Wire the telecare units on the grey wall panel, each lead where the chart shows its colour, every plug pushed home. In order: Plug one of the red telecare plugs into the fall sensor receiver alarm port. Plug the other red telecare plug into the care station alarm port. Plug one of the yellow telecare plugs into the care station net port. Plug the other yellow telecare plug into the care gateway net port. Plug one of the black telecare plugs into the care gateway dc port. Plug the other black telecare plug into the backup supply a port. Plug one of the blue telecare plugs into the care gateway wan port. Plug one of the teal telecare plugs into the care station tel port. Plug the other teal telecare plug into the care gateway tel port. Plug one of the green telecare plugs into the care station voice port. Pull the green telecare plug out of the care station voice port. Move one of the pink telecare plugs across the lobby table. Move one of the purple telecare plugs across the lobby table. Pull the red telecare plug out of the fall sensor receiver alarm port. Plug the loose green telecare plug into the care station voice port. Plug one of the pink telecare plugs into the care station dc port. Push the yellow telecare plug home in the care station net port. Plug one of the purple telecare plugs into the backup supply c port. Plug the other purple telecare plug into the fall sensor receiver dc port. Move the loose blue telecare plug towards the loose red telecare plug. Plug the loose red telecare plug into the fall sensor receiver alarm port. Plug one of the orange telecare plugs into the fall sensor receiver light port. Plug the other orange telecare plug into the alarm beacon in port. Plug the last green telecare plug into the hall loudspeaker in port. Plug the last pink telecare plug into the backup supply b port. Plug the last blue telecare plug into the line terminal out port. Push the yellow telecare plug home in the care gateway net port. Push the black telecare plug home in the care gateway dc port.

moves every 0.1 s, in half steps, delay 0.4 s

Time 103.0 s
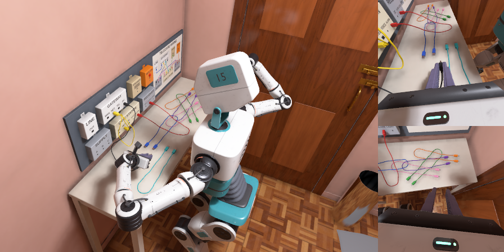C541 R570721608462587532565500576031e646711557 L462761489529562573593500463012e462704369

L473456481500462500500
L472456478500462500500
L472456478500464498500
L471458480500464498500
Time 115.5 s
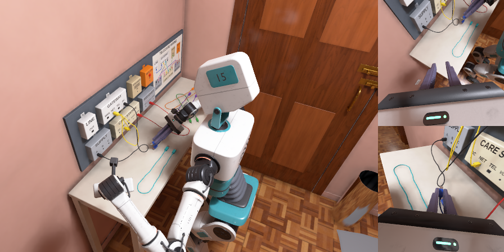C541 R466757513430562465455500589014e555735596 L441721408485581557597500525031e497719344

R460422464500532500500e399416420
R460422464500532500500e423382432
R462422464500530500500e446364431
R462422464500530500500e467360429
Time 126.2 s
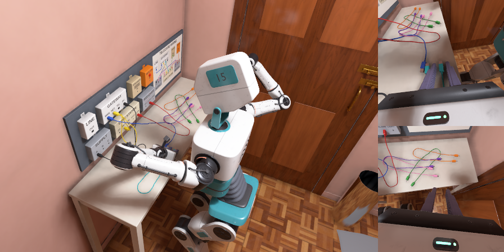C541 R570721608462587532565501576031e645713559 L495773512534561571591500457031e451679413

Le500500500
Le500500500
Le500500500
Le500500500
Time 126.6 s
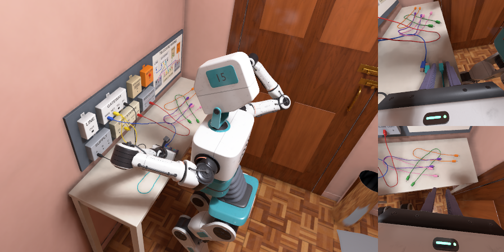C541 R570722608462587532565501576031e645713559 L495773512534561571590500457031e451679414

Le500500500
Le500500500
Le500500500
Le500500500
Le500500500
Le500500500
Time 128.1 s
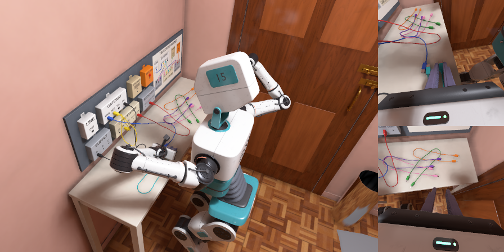C541 R570721608462587532565501576031e645713559 L494767512533561572591500459014e452678409

L471480511500462502500e544446537
L470484509500462502500e543452541
L472484509500462500500e548454546
L471484511500462500500e555454551
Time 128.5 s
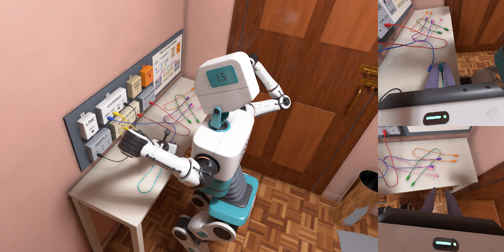C541 R570722608462587532565501576031e645713559 L492760513523561576596499472014e460663414

L471482511500462500500
L472482509500462500500
L474482509500462500500
L474482509500462500500e562474540
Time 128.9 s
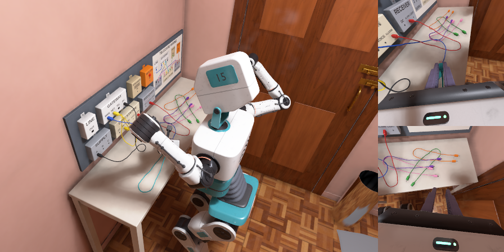C541 R570722608462587532565501576031e645713559 L484756516497561579600500504014e473650426

L473482511500462500500e547484529
L472482509500462500500e540488524
L472482507500462500500e536492523
L474482509500462500500e530494522
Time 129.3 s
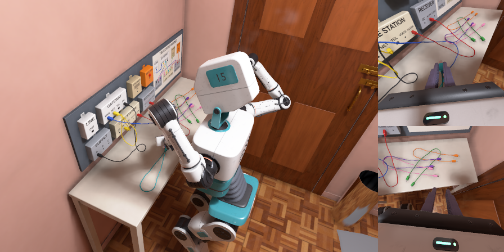C541 R570722608462587532565501576031e645713559 L479752518474561575594500533014e488642436

L472484509500464500500e522498523
L465486512500464500500e508506524
L456488516500462500500e485516524
L441496523500464500500e456532526
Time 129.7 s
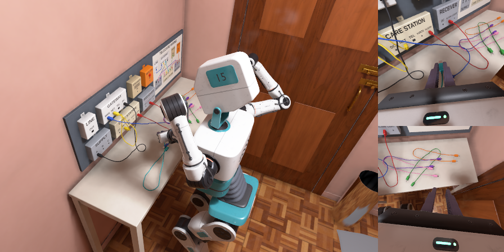C541 R570722608462587532565501576031e645713559 L473748520456561566583500556014e494641440

L425502531500466500500e438544529
L414504535502468500500e435552530
L414506535502472500500e443554530
L422506534500480500500e445554522
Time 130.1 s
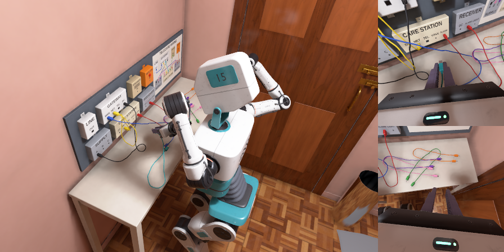C541 R570722608461587532565501576031e645713559 L463745524438561549562500579014e492644447

L431506530500486502500e455546514
L449504521
L471502513
L487500506
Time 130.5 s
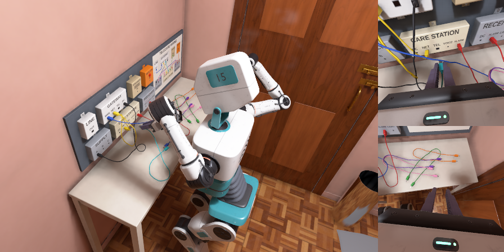C541 R570722608461587532565501576031e645713559 L444746532430562535544500590014e479656453

hold
hold
hold
hold
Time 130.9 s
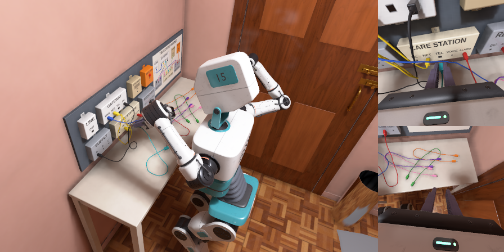C541 R570722608461587532565501576031e645713559 L437747535428561532541500591014e476660454

hold
hold
hold
hold
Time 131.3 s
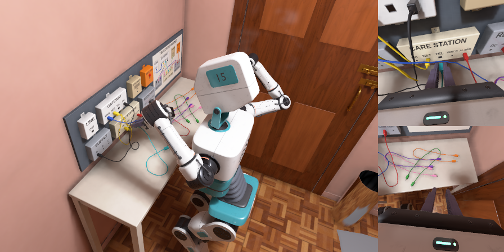C541 R570722608462587532565501576031e645713559 L437747535428561533541500591014e475660454

hold
L491500504
L484498509
L484498507
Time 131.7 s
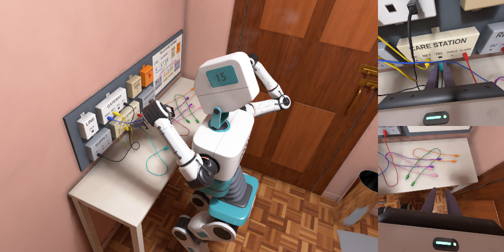C541 R570722608462587532565501576031e645713559 L437747535428561533541500591014e475660454

L487500506
L489500504
L491500504
L491500504
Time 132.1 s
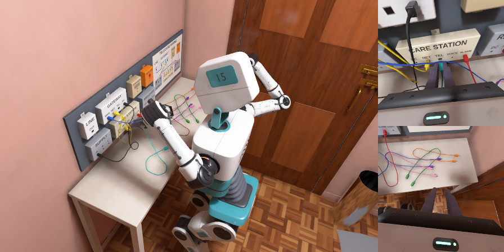C541 R570722608462587532565501576031e645713559 L435747536428561533541500591014e475661454

L489500504e488510498
Le488510498
hold
hold
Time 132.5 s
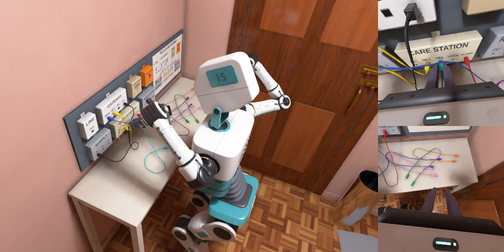C541 R570722608461587532565501576031e645713559 L432747537428561533541500591014e474662454

L489500506
L482500509
L478500510
L473500511
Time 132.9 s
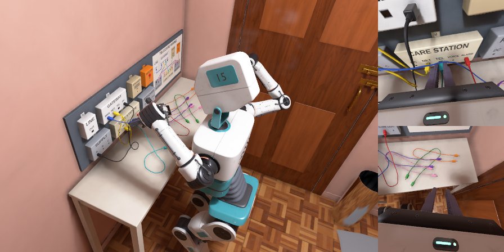C541 R570722608461587532565501576031e645713559 L432747537428562533541500591014e472663454

L475500512
hold
hold
L480500508504500503500
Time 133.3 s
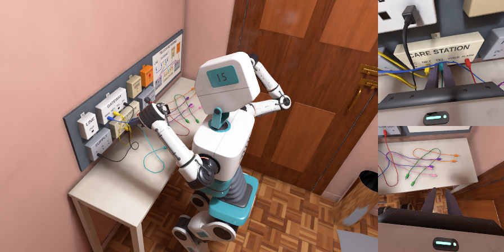C541 R570721608461587532565501576031e645713559 L430747538429563532541500591014e471664454

L482500507504500503517
L491500504
L498500502
L500498502
hold
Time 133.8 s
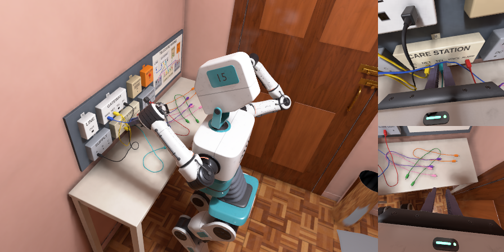C541 R570721608461587532565501576031e645713559 L430747538429563532541500591014e471664454

hold
hold
hold
hold
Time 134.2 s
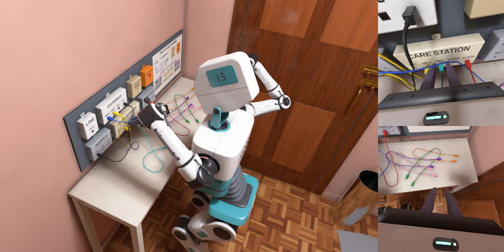C541 R570722608462587532565501576031e645713559 L430747538428562533541499591031e471664454

L511494496498500500500
L524484490
L542470482
L558460472
L571460467e534456480
L576464466
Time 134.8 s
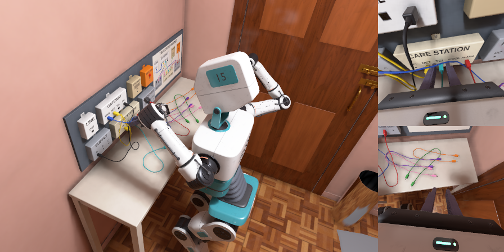C541 R570722608462587532565501576031e645713559 L431746538428562533541500591031e472663453

L566474472
L547482478
L525492488
hold
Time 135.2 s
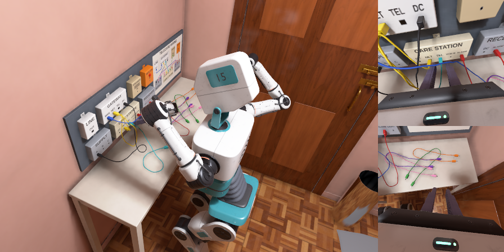C541 R570722608462587532565501576031e645713559 L443739532428561533542500591031e477655449

hold
L500500500
hold
hold
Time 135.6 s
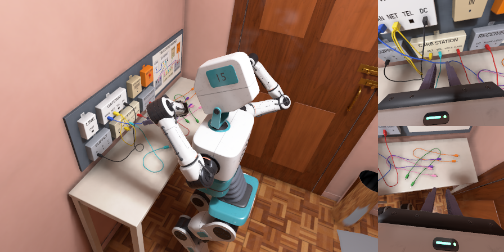C541 R570722608462587532565501576031e645713559 L454734527428562533541500591031e481651447

L500500502
L502498509504502501500
L505496519508504500500e502498500
L509492530515508497500e503496496
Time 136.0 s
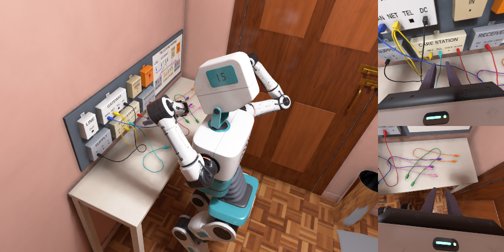C541 R570722608462587532565501576031e645713559 L454734527428562532541500591031e481651447

L514484543519512495500e497498493
L521480553524514492500e495500493
L529478562529518489500e494500491
L538472566531524488500e492500488
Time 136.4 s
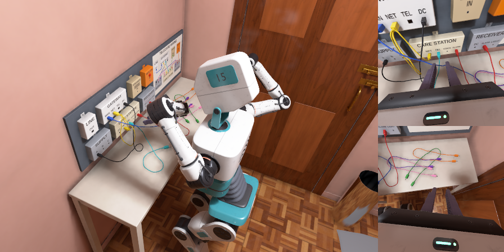C541 R570722608462587532565501576031e645713559 L454734529429561535543497590031e481651447

L550468569533528486500e492500486
L562464569534532482500e492500486
L575462565530536479500e491500484
L589462556527540477500e489500484
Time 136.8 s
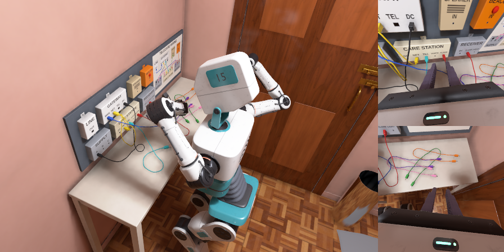C541 R570722608461587532565501576031e645713559 L460729543439556556553476581031e480650445

L600466543521544475500e487502481
L609472527515548474500e486502479
L615482508507548475500e486504479
L617494486499550475500e484504479
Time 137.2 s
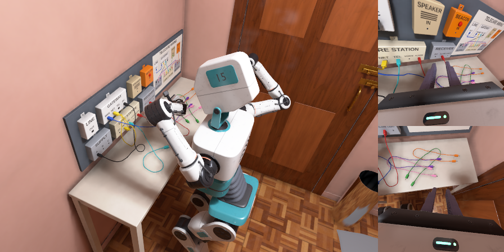C541 R570722608462587532565501576031e645713559 L475721558463546581565451558031e479650442

L613510464490550478500e484504479
L604528444479546482500
L593546430468542486500
L580558420459538488500e487510493
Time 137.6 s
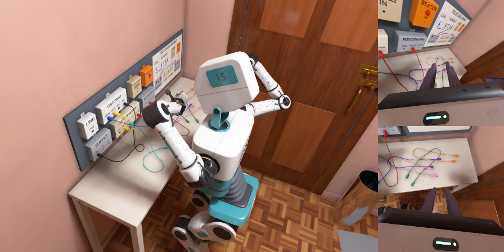C541 R570722608461587532565501576031e645713559 L496716562497542591569435532031e477650439

L562566412454530495500e486514499
L534574409448518504500e487512506
L509574410447510512500e488512510
L481570417450502519500e490512510
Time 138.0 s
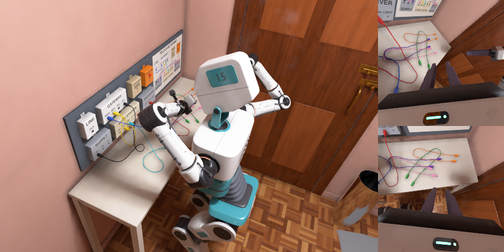C541 R570722608461587532564501576031e645713559 L519722551533553578568429519031e475650436

L455562426456492528500e492512511
L432552440461484535500e492510511
L415538453468476539500e493510513
L404524468478470543500e494510511
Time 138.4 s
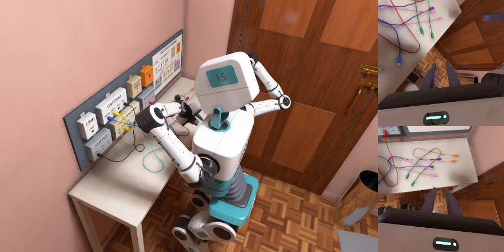C541 R570722608461587532565501576031e645713559 L527739529541580544574443536031e472654437

L398508481487468544500e496508511
L400494491496466544500e498508510
L404482500502466541500e498506510
L413474506509468538500e498506510
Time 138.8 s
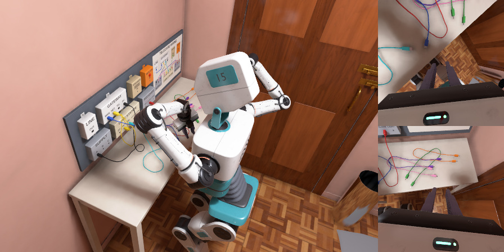C541 R570722608461587532565501576031e645713559 L510749517512596524578476558031e470656439

L425468510511470537500e500506512
L437466512514474531500e500506512
L449466513515480527500e500504510
L461468513516484523500e500504510
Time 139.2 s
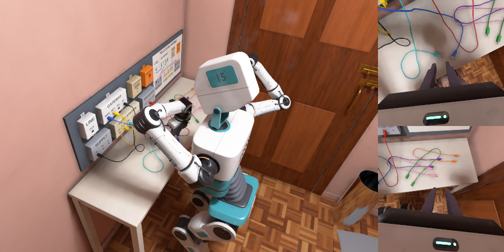C541 R570721608462587532565501576031e645713559 L489747515476595521564499577031e469658440

L471474513513486519500e500506510
L478480510510490514500e500504508
L484484507508494510500e501502504
L491490502505496505500
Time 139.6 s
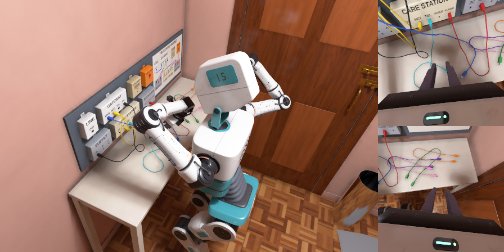C541 R570722608462587532565501576031e645713559 L475739518451584524548503588031e469659442

hold
hold
hold
L502502500500506500500
